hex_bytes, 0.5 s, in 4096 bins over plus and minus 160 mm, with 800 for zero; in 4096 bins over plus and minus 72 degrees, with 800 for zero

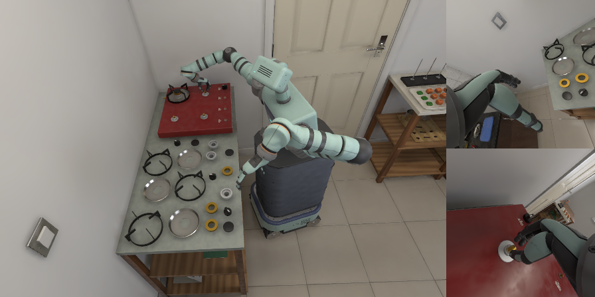R -224 1020 1501, -1 100 0, 93 1 36, 18, tips 13 25 104, 20 55 105, 5 56 105. L 27 733 525, 0 100 0, 86 0 50, 81, tips 13 10 103, 18 -89 104, 3 -90 105. Base. Camera 1118, -7 73 68, 100 9 0

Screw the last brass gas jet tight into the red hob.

7F97F988D8017FD6D6BD08008008008008008008008008007FC803800800800800000800800800800800800800800800800800800
